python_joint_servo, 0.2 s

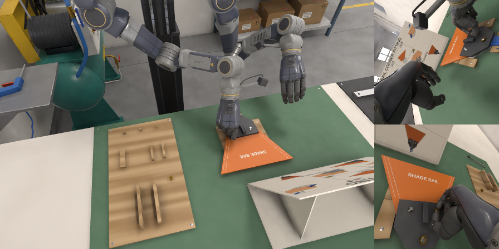R joints -80 49 44 68 -59 -82 62, 448 171 11, 0 14 -99, 92 -39 -5, 2, tips 18 36 106, 18 60 107, 6 45 63, -10 43 56, -22 42 51. L joints 88 21 -43 120 54 -92 -56, 400 377 96, 33 18 -93, -83 52 -20, 30, tips 15 -24 125, 21 -69 126, 4 -69 125, -12 -70 122, -27 -72 109. Torso joints 626. Base. Camera 909 -79 699, -61 11 -78, 22 98 -3
right.servo_j([-1.391, 0.847, 0.762, 1.194, -1.024, -1.438, 1.085])
right.gripper.move(0.002)
right.move_thumb(0.018, 0.036, 0.106)
right.move_index(0.018, 0.060, 0.107)
right.move_middle(0.006, 0.045, 0.063)
right.move_ring(-0.010, 0.043, 0.056)
right.move_little(-0.022, 0.042, 0.051)
left.servo_j([1.544, 0.359, -0.748, 2.094, 0.944, -1.607, -0.976])
left.gripper.move(0.030)
left.move_thumb(0.015, -0.024, 0.125)
left.move_index(0.021, -0.069, 0.126)
left.move_middle(0.004, -0.069, 0.125)
left.move_ring(-0.012, -0.070, 0.122)
left.move_little(-0.027, -0.072, 0.109)
torso.move(0.626)
base.move(0.000, 0.000, 0.000)

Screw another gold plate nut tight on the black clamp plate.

right.servo_j([-1.396, 0.817, 0.760, 1.238, -0.976, -1.404, 1.003])
right.move_thumb(0.018, 0.034, 0.106)
right.move_index(0.018, 0.061, 0.107)
right.move_ring(-0.010, 0.042, 0.056)
right.move_little(-0.021, 0.042, 0.051)
left.servo_j([1.543, 0.359, -0.748, 2.094, 0.943, -1.606, -0.975])
left.move_middle(0.004, -0.069, 0.126)
